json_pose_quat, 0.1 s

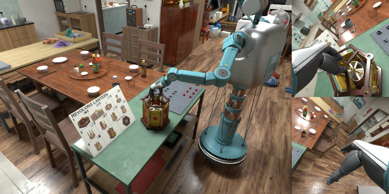R 460 -109 691, 0 0 -100, 100 0 0, 96, tips 15 -12 123, 21 106 124, 4 106 125. L 235 728 224, 0 -1 -100, -82 -57 1, 17, tips 15 -31 125, 22 -64 127, 4 -62 127. Base. Camera -550 1433 927, 65 -51 -55, -62 -79 0
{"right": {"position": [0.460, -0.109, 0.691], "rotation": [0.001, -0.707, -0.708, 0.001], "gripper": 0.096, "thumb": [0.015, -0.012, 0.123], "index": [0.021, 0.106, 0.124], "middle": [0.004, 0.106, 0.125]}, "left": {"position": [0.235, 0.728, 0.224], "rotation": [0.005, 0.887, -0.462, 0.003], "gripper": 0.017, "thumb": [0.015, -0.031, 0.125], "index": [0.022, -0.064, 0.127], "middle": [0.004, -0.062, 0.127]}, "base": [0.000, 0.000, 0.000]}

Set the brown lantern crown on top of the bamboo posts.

{"left": {"position": [0.235, 0.728, 0.221], "rotation": [0.007, 0.885, -0.465, 0.005], "gripper": 0.002, "thumb": [0.015, -0.039, 0.123], "index": [0.021, -0.059, 0.126], "middle": [0.004, -0.057, 0.125]}}
